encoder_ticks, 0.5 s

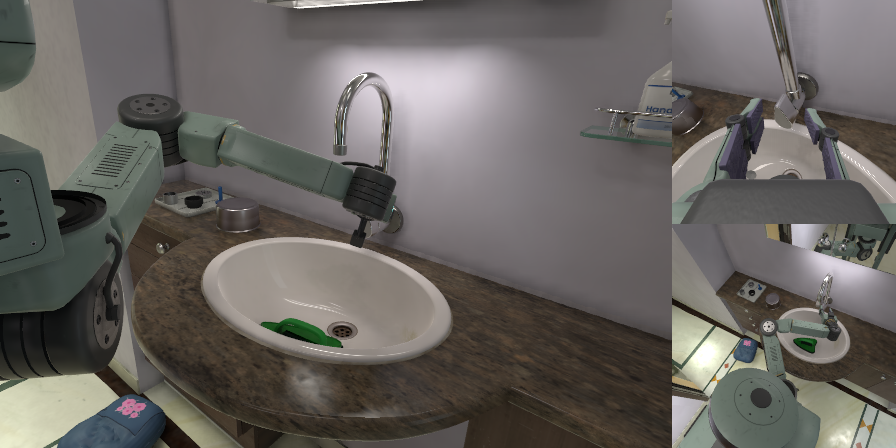R joints -49 111 95 118 138 92 89, 837 44 984, 77 49 -41, 43 -87 -23, 54. Torso joints 618. Base. Camera 138 -419 1269, 73 58 -36, 63 -77 4
1489,3306,3128,3391,3623,3092,3058,54,618,0,0,2048

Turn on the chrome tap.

1487,3294,3152,3357,3648,3056,3065,50,618,0,0,2048
